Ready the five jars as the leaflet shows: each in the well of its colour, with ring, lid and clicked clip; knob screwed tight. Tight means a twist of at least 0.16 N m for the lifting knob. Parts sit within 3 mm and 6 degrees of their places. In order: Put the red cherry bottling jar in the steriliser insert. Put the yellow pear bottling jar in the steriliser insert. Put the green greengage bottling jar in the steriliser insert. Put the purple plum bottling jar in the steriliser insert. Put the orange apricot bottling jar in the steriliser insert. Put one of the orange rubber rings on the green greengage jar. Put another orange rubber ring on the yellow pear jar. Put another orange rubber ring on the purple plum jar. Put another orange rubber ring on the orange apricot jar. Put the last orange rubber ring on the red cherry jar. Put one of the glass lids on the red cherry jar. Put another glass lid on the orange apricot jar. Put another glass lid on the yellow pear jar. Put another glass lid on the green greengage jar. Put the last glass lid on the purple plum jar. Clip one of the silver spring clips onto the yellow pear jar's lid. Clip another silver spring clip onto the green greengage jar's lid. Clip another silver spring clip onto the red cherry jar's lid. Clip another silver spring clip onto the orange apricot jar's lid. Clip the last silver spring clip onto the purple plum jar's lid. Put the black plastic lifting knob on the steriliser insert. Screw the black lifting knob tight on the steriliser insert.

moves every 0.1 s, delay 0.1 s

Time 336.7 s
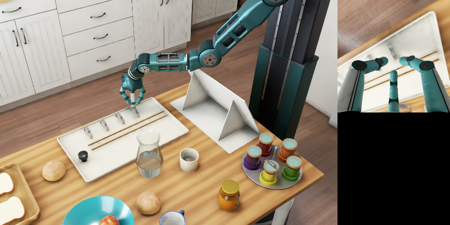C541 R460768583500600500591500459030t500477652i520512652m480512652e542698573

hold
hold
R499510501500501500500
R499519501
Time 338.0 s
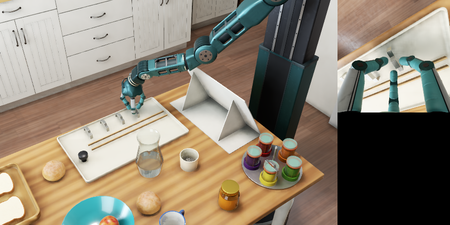C541 R460777584500600500591500458028t500478652i519511652m481511652e537694573

Rt500505500i496498500m504498500
Rt500504500i496498500m504498500
R500498500t500501500i498499500m502499500
R500491499t500503499i496498498m504498498
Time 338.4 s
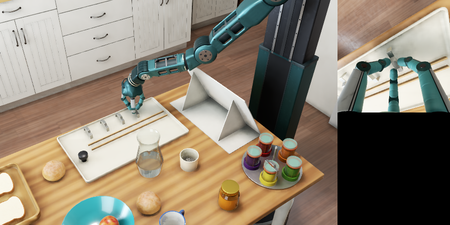C541 R460778584500600500591500458018t500483653i516509653m485509652e537693573

R502485495500501500500t500505497i493496496m506497496
R505484482500502500500m505497497
R509487470500503500500t500505498i493496497m505497498
R510492464500504500500t500503499
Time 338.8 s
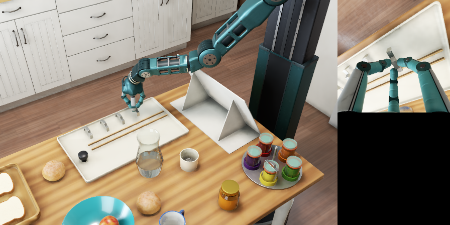C541 R461772580500600500590500457015t500485651i515509652m487508651e541697571

R510496464500504499500
R508498471500504499500
R506499480
R503499490500501500500
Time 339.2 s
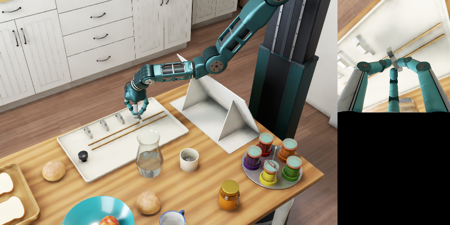C541 R466770565500600500587500451015t500486651i515509652m487508651e545700565

Ri492495496
Rm505498498
Rm505498498
Rm505498498
R500495500m505498498e499496500
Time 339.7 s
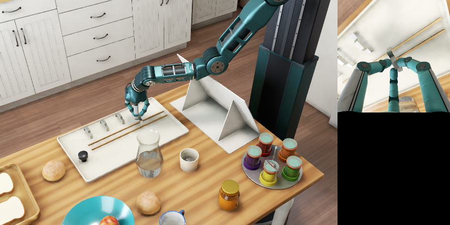C541 R466770564500600500587500451015t500486651i515509652m487508651e546700564

R500488500m505498498e500488500
R500480500m505498498e500481500
R500475500e500479500
R500474500e501479500
